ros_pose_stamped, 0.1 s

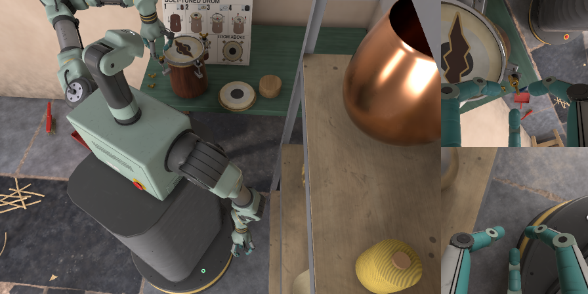R 88 -314 333, -34 -25 -91, -28 95 -15, 36, tips 0 -26 146, 22 13 147, -22 13 147. L 411 289 1023, 0 1 -100, -86 -52 0, 44, tips 0 30 133, 26 -15 132, -26 -15 132. Base. Camera -224 -482 1839, 42 33 -85, 56 -83 -4
right_pose: {position: {x: 0.0880, y: -0.3142, z: 0.3329}, orientation: {x: 0.125, y: -0.969, z: 0.103, w: 0.187}}
right_gripper: {position: 0.0356}
right_thumb: {thumb_x: 0.0000, thumb_y: -0.0257, thumb_z: 0.1464}
right_index: {index_x: 0.0223, index_y: 0.0129, index_z: 0.1467}
right_middle: {middle_x: -0.0225, middle_y: 0.0129, middle_z: 0.1467}
left_pose: {position: {x: 0.4106, y: 0.2895, z: 1.0226}, orientation: {x: -0.871, y: 0.492, z: 0.003, w: 0.002}}
left_gripper: {position: 0.0439}
left_thumb: {thumb_x: 0.0000, thumb_y: 0.0299, thumb_z: 0.1327}
left_index: {index_x: 0.0262, index_y: -0.0146, index_z: 0.1323}
left_middle: {middle_x: -0.0262, middle_y: -0.0149, middle_z: 0.1323}
base: {forward: 0.0000, left: 0.0000, turn_left: 0.000}

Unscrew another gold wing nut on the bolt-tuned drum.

right_pose: {position: {x: 0.0879, y: -0.3139, z: 0.3332}, orientation: {x: 0.125, y: -0.969, z: 0.103, w: 0.187}}
right_gripper: {position: 0.0358}
right_thumb: {thumb_x: 0.0000, thumb_y: -0.0257, thumb_z: 0.1470}
right_index: {index_x: 0.0230, index_y: 0.0130, index_z: 0.1466}
right_middle: {middle_x: -0.0220, middle_y: 0.0130, middle_z: 0.1466}
left_pose: {position: {x: 0.4112, y: 0.2849, z: 1.0183}, orientation: {x: -0.849, y: 0.528, z: -0.001, w: -0.001}}
left_gripper: {position: 0.0445}
left_thumb: {thumb_x: 0.0000, thumb_y: 0.0306, thumb_z: 0.1321}
left_index: {index_x: 0.0263, index_y: -0.0146, index_z: 0.1322}
left_middle: {middle_x: -0.0263, middle_y: -0.0149, middle_z: 0.1323}
base: {forward: -0.0001, left: -0.0001, turn_left: 0.000}
